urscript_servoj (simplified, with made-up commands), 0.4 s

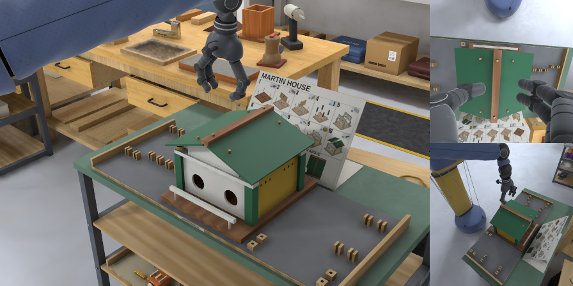R joints 103 17 -110 79 -71 18 58, 891 -10 385, 0 11 -99, -8 99 11, 60, tips 0 -42 167, 15 41 169, -15 41 168. Torso joints 873. Base. Camera -20 -993 968, 58 65 -49, 73 -68 -3
servoj([1.7972, 0.2969, -1.9215, 1.3768, -1.2334, 0.3106, 1.0171])
rq_move(155)
set_thumb([0.000, -0.042, 0.167])
set_index([0.015, 0.041, 0.169])
set_middle([-0.015, 0.041, 0.168])
set_torso([0.873])
set_base([0.000, 0.000, 0.0000])

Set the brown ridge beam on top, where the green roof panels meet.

servoj([1.7985, 0.2970, -1.9193, 1.3742, -1.2409, 0.3191, 1.0132])
rq_move(154)
set_thumb([0.000, -0.042, 0.168])
set_middle([-0.015, 0.041, 0.169])
set_base([0.000, 0.000, -0.0001])
